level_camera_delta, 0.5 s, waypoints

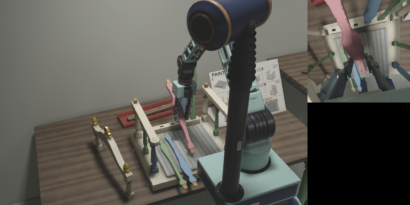R 83 1002 1361, -8 100 -3, 92 9 38, 40. Base. Camera 1169, -3 56 83, 100 5 0

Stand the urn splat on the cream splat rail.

R477442568562503517491
